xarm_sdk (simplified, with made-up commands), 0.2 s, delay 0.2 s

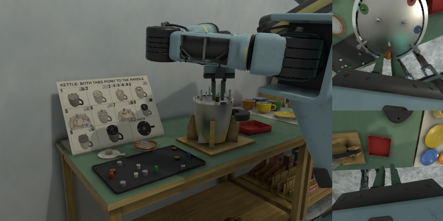R 393 -329 297, -1 0 -100, 1 -100 0, 16. L 400 46 212, -2 0 -100, -75 -66 1, 21. Base. Camera -159 874 395, 69 -68 -23, -70 -71 0
right.set_servo_cartesian([393.3, -328.8, 296.9, -179.9, 0.7, 0.4])
right.set_gripper_position(123)
left.set_servo_cartesian([399.7, 45.8, 211.7, 179.4, 0.7, -48.5])
left.set_gripper_position(162)
base.move(0.0, 0.0, 0.0)

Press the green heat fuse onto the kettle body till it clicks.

right.set_servo_cartesian([393.0, -329.0, 296.7, -179.9, 0.7, 0.4])
left.set_servo_cartesian([401.1, 76.6, 260.0, 179.0, 0.4, -53.6])
